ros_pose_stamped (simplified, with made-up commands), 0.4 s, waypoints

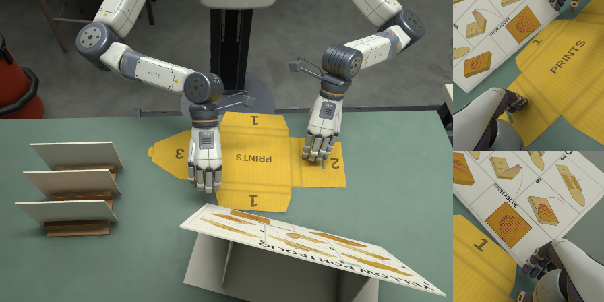R 683 -94 41, 24 0 -97, 97 0 24, 25, tips 15 27 124, 21 67 125, 4 68 125, -12 69 122, -28 70 109. L 558 171 21, -8 3 -100, -95 29 8, 96, tips 15 12 123, 21 -106 124, 4 -104 126, -13 -107 121, -28 -104 102. Camera 1067 -108 832, -50 5 -86, 5 100 3
right_pose: {position: {x: 0.6835, y: -0.0945, z: 0.0412}, orientation: {x: 0.700, y: 0.704, z: 0.085, w: 0.083}}
right_gripper: {position: 0.0250}
right_thumb: {thumb_x: 0.0152, thumb_y: 0.0272, thumb_z: 0.1239}
right_index: {index_x: 0.0209, index_y: 0.0668, index_z: 0.1253}
right_middle: {middle_x: 0.0039, middle_y: 0.0676, middle_z: 0.1247}
right_ring: {ring_x: -0.0120, ring_y: 0.0685, ring_z: 0.1219}
right_little: {little_x: -0.0279, little_y: 0.0704, little_z: 0.1092}
left_pose: {position: {x: 0.5582, y: 0.1712, z: 0.0209}, orientation: {x: 0.593, y: -0.804, z: -0.035, w: 0.024}}
left_gripper: {position: 0.0960}
left_thumb: {thumb_x: 0.0148, thumb_y: 0.0122, thumb_z: 0.1228}
left_index: {index_x: 0.0210, index_y: -0.1058, index_z: 0.1241}
left_middle: {middle_x: 0.0040, middle_y: -0.1044, middle_z: 0.1256}
left_ring: {ring_x: -0.0128, ring_y: -0.1067, ring_z: 0.1214}
left_little: {little_x: -0.0278, little_y: -0.1043, little_z: 0.1022}

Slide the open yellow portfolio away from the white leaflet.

right_pose: {position: {x: 0.6955, y: -0.1003, z: 0.0328}, orientation: {x: 0.689, y: 0.715, z: 0.089, w: 0.085}}
right_gripper: {position: 0.0269}
right_thumb: {thumb_x: 0.0148, thumb_y: 0.0259, thumb_z: 0.1242}
right_index: {index_x: 0.0209, index_y: 0.0676, index_z: 0.1254}
right_middle: {middle_x: 0.0039, middle_y: 0.0682, middle_z: 0.1249}
right_ring: {ring_x: -0.0120, ring_y: 0.0685, ring_z: 0.1220}
right_little: {little_x: -0.0278, little_y: 0.0703, little_z: 0.1091}
left_pose: {position: {x: 0.5576, y: 0.1726, z: 0.0102}, orientation: {x: 0.593, y: -0.803, z: -0.049, w: 0.037}}
left_thumb: {thumb_x: 0.0147, thumb_y: 0.0125, thumb_z: 0.1234}
left_index: {index_x: 0.0211, index_y: -0.1062, index_z: 0.1237}
left_middle: {middle_x: 0.0040, middle_y: -0.1090, middle_z: 0.1257}
left_ring: {ring_x: -0.0128, ring_y: -0.1068, ring_z: 0.1213}
left_little: {little_x: -0.0277, little_y: -0.1044, little_z: 0.1023}
